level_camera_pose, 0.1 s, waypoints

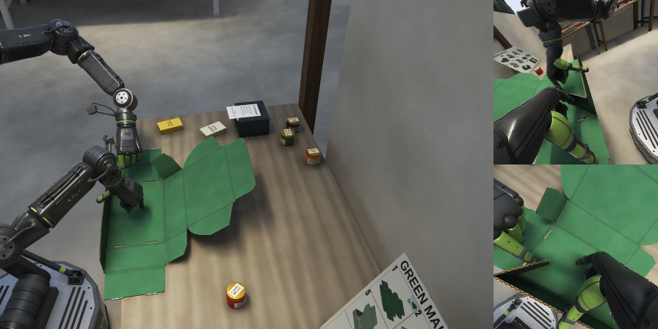R -360 951 888, -43 90 11, 90 41 16, 77, tips 13 -20 119, 21 105 124, 5 40 64, -9 37 59, -21 38 54. L -390 944 1028, -16 96 -23, -34 16 93, 68, tips 15 16 122, 17 -93 127, 6 -40 64, -9 -38 58, -21 -37 55. Base. Camera 989, 0 67 75, 100 -1 0
R410738472457590511590541516077t500500500i500500500m500500500r500500500l500500500 L402736507484596477466516593068t500500500i500500500m500500500r500500500l500500500 B500500500

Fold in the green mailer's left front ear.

R410741471456589510589543515076t501505502i501508497r500499501l501499501 L399736504478594475466517593068t500500499i500498500r500500501l501500500
